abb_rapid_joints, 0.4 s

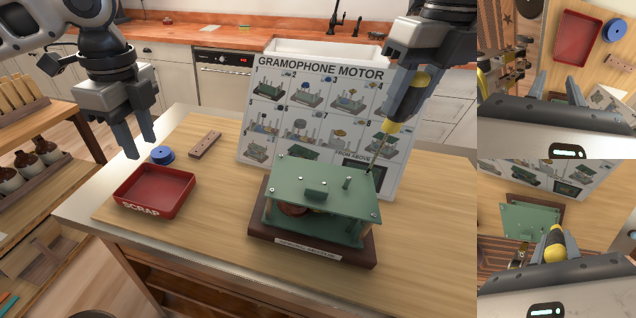R joints 110 23 -90 70 -75 103 -155, 512 -122 286, 0 0 -100, 41 -91 0, 29. L joints 101 69 -81 119 103 -104 -37, 361 284 223, 0 0 -100, 100 2 0, 38. Torso joints 485. Base. Head 18 41. Camera 120 26 456, 72 24 -66, 31 -95 0
T_ROB_R: MoveAbsJ [109.9,23.0,-90.4,70.3,-74.8,103.1,-155.2], vmax, fine, tool0;
T_ROB_R: g_MoveTo 28.9;
T_ROB_L: MoveAbsJ [100.9,68.6,-81.3,118.8,102.9,-104.1,-36.9], vmax, fine, tool0;
T_ROB_L: g_MoveTo 38.4;
Set_torso [484.9];
Set_base [0.0,0.0,0.0];
Set_head [18.2,41.0];

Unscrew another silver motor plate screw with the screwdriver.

T_ROB_R: MoveAbsJ [112.8,22.9,-94.0,69.6,-71.7,101.8,-120.1], vmax, fine, tool0;
T_ROB_R: g_MoveTo 18.9;
T_ROB_L: MoveAbsJ [101.0,68.6,-81.3,118.8,103.0,-104.3,-36.9], vmax, fine, tool0;
